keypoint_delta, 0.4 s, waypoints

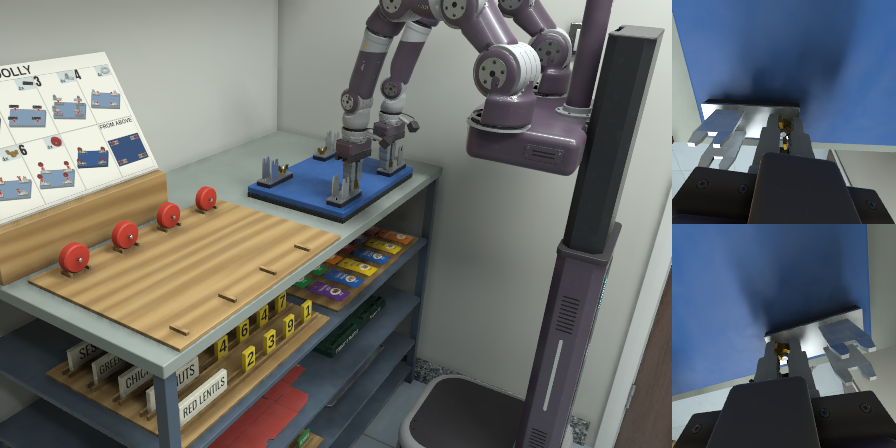R 174 569 1686, -1 100 1, 61 0 79, 14. L 69 569 1504, 0 100 0, 61 0 79, 14. Base. Camera 634, 2 42 91, 100 -5 0

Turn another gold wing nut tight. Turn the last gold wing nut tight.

R502501498492500529509500471 L502500499507500471490500528 B500500500
